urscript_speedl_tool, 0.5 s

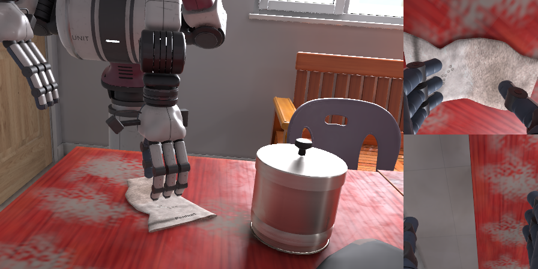R -322 143 594, 0 100 0, 100 0 -6, 126, tips 0 -75 145, 23 74 147, 0 74 147, -23 74 147. L -62 291 611, 0 100 0, -49 0 87, 68, tips 0 43 145, 23 -42 147, 0 -42 147, -23 -42 147. Camera 1076, 2 31 95, 100 -7 0

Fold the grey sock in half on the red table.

speedl(in_tool([0.000, 0.000, 0.000, 0.00, 0.00, 0.00]), a=5) # right
rq_move(0) # right
set_thumb([0.000, 0.000, 0.000]) # right
set_index([0.000, 0.000, 0.000]) # right
set_middle([0.000, 0.000, 0.000]) # right
set_ring([0.000, 0.000, 0.000]) # right
speedl(in_tool([0.000, -0.002, 0.015, 0.00, 0.00, 0.00]), a=5) # left
rq_move(170) # left
set_thumb([0.000, -0.028, 0.000]) # left
set_index([0.000, 0.030, 0.000]) # left
set_middle([0.000, 0.030, 0.000]) # left
set_ring([0.000, 0.030, 0.000]) # left
